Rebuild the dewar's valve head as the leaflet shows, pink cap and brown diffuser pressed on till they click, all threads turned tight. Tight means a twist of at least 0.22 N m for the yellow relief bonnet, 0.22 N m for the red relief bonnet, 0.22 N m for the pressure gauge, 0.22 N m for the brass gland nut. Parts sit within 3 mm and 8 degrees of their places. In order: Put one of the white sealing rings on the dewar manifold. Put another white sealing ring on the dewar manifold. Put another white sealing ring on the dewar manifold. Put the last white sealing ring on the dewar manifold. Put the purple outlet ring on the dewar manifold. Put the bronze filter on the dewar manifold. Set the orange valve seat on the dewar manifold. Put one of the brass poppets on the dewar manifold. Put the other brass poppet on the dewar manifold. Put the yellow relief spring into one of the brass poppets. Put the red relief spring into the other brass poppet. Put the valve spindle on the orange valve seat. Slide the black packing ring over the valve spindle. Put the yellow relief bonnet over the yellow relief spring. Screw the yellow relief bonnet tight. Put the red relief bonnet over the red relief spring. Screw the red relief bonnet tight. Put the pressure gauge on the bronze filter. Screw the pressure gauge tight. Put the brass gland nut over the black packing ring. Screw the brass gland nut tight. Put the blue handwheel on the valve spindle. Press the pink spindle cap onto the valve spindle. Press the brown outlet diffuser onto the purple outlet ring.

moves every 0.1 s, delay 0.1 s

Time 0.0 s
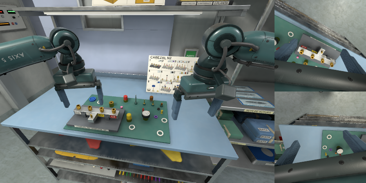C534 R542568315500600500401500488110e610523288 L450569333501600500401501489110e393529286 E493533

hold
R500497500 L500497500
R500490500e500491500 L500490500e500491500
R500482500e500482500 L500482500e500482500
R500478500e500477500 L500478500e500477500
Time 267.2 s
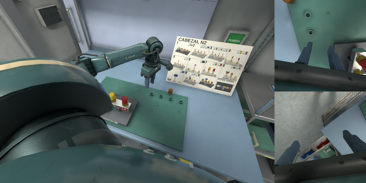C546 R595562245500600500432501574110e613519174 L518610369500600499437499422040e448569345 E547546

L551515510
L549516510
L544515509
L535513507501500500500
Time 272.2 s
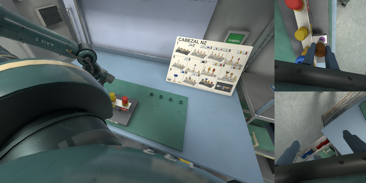C546 R595562245500600500432500574110e613519174 L455605340501600500437501422024e403504310 E547546

hold
hold
hold
L501500500
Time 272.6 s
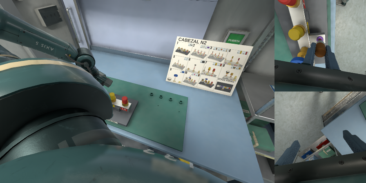C546 R595562245500600500432500574110e613519174 L453608340500600500437500422024e403505311 E547546

hold
L500503500
L500506501
L500508501
L500509500
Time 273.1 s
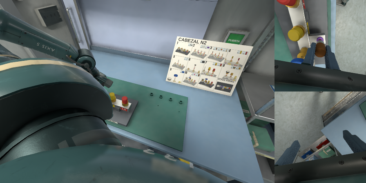C546 R595562245500600500432500574110e613519174 L453609340500600500437500423024e404506312 E547546

L499508500
L499506500
hold
hold
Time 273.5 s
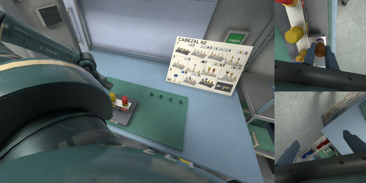C546 R595562245500600500432500574110e613519174 L453612340500600500437500422024e404507314 E547546

hold
L501503500
L500506500
L500508500
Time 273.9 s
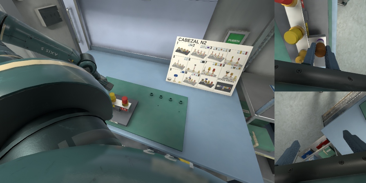C546 R595562245500600500432500574110e613519174 L453613340500600500437500422024e404508315 E547546

L500508500
L500508500
L500510500
L500511500499500500500
